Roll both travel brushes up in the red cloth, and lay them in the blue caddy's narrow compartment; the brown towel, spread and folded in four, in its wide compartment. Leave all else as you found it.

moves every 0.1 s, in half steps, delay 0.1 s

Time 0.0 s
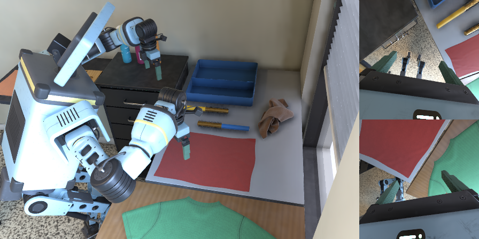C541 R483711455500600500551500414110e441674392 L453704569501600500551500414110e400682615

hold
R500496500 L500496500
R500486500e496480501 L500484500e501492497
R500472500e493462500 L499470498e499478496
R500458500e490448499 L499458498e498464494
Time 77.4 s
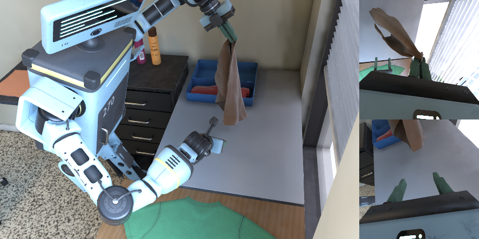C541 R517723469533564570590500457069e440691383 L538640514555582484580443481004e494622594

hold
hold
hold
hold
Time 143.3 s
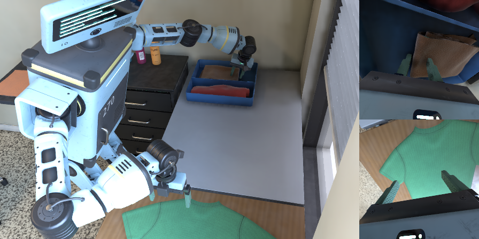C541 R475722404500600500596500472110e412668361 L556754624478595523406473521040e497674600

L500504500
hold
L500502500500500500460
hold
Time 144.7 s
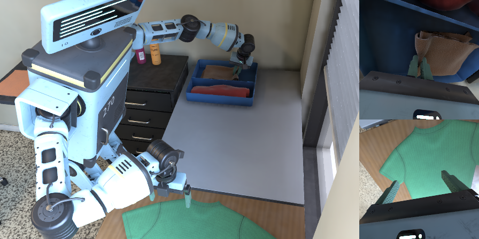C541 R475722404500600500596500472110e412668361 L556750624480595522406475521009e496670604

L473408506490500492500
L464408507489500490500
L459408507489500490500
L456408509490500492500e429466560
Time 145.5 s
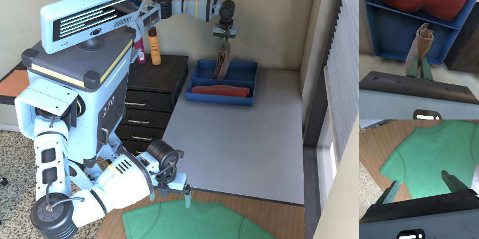C541 R475722404500600500596500472110e412668361 L538711628494600507403493524009e467653634

L429440515491500494500
L432448513492500495500
L439462513495500496500
L450474511496500498500
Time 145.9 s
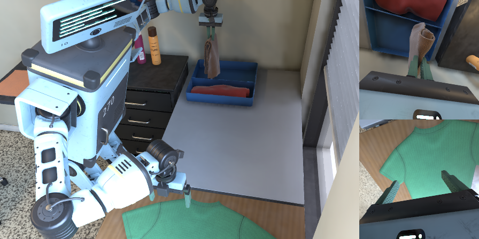C541 R475722404500600500596500472110e412668361 L523698631500600502403499525009e449657642

L465484508
L479492504
hold
hold
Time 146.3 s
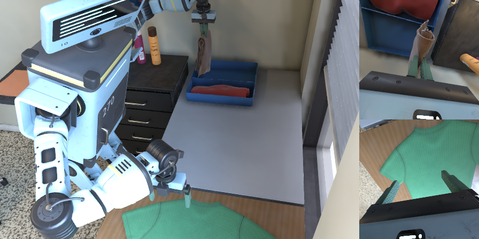C541 R475722404500600500596500472110e412668361 L516695632500600500403500525009e442659644

L500500500
hold
hold
hold
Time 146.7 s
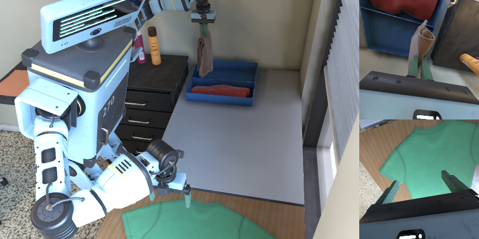C541 R475722404500600500596500472110e412668361 L516696632500600500403500525009e441659644

hold
hold
hold
hold
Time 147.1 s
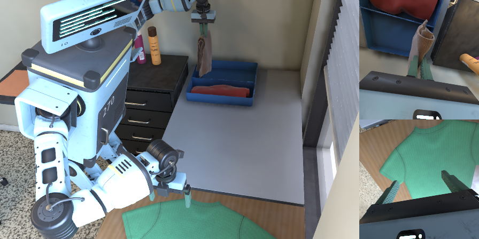C541 R475722404500600500596500472110e412668361 L516696632500600500403500525009e441659644

hold
hold
hold
hold
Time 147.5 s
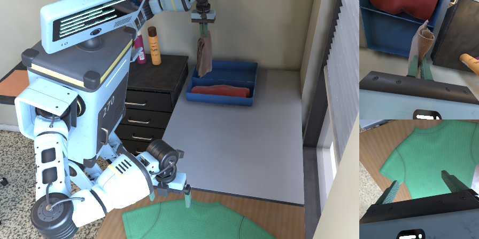C541 R475722404500600500596500472110e412668361 L516696632500600500403500525009e441659644

hold
hold
hold
hold
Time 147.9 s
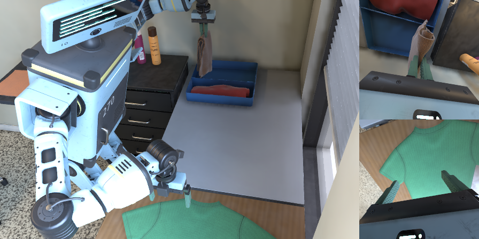C541 R475722404500600500596500472110e412668361 L516696632500600500403500525009e441659644

hold
hold
hold
hold
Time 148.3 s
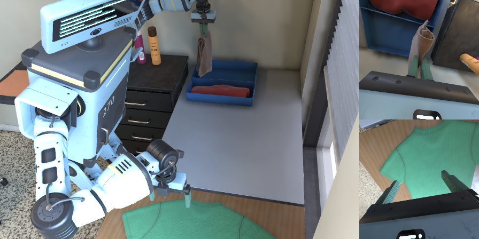C541 R475722404500600500596500472110e412668361 L516696632500600500403500525009e441659644

hold
hold
hold
hold
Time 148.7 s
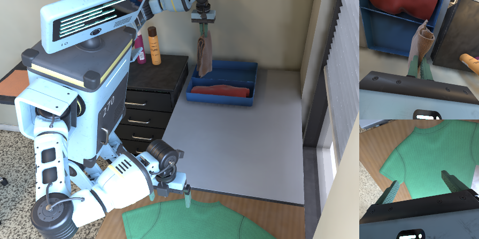C541 R475722404500600500596500472110e412668361 L516696632500600500403500525009e441659644

L503500501
L513506498
L528516496
L549532492
L567544490499500496500
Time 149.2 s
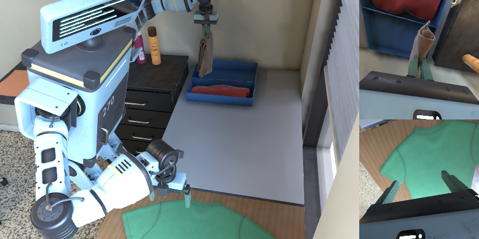C541 R475722404500600500596500472110e412668361 L520698632500600500403500525009e444658643

L575554487498500494500
L575558487499500491500
L572562486498500487500
L570566486497500485500
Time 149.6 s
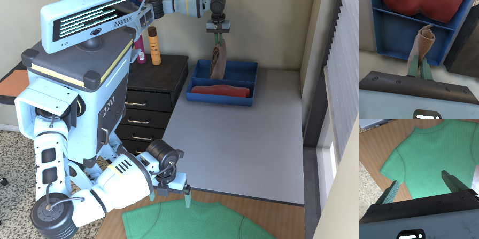C541 R475722404500600500596500472110e412668361 L536710629503600499403503525009e456655639

L567568485497500485500
L565568486496498483500e544498479
L562568486496498483500
L562566486496500483500
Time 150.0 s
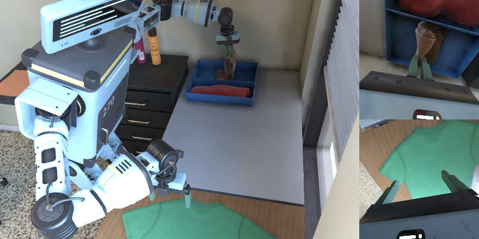C541 R475722404500600500596500472110e412668361 L551725626514599497404514524009e466655635

L560570485495500484500
L560568485496500486500
L556564487498500487500
L550558489498500489500
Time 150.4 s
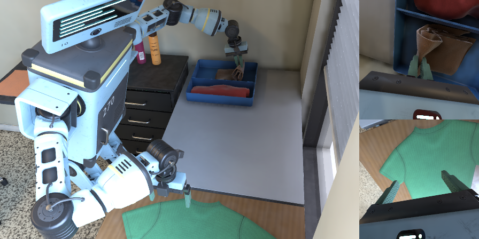C541 R475722404500600500596500472110e412668361 L564740622523597494406524524009e477659627

L542550492
L533542493499500496500
L523532495
L515522497502500499519
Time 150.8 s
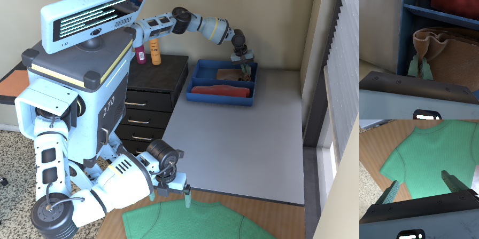C541 R475722404500600500596500472110e412668361 L572751620527596493407527524009e486666618

L508510497
hold
hold
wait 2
L501490502
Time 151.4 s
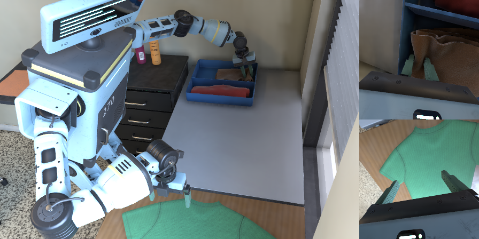C541 R475722404500600500596500472110e412668361 L573752620527596494407528524027e488668615

L503474501
L504448499e493466512
L501424497
L486412493501500504500
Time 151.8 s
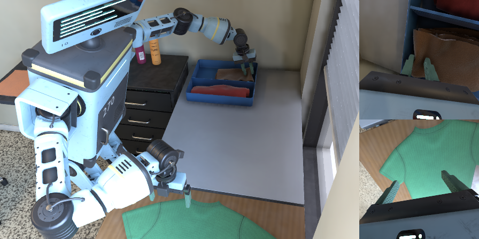C541 R475722404500600500596500472110e412668361 L574746620527596494407527524028e488665617

L464414492502500511540
L441424486503500519540
L421434482505500526540
L413442480506500524540
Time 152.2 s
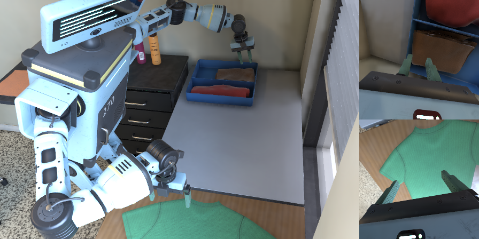C541 R475722404500600500596500472110e412668361 L567728618520598495405520524043e481655624

L416448481506500524540e461476528
L435462485504500521538
L457476490503500515500
L478492495
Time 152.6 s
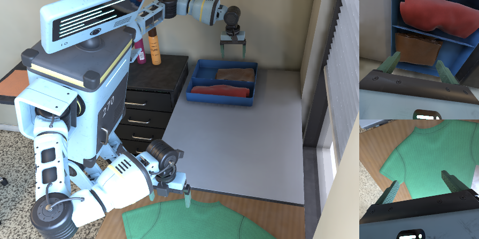C541 R474722404500600500596500472110e412668361 L550717614504600500403504524100e473651630

hold
hold
hold
hold
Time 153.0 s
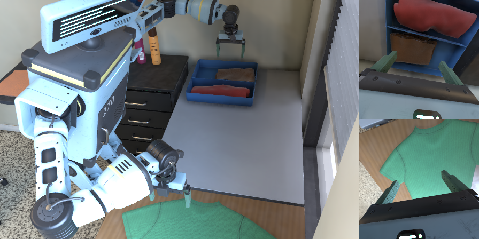C541 R475722404500600500596500472110e412668361 L547716614501600501403500524110e472651631

hold
hold
hold
hold
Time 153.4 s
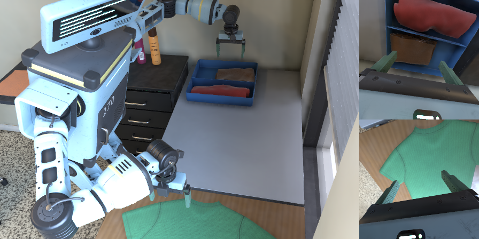C541 R475722404500600500596500472110e412668361 L547716614500600501403500524110e472651631

hold
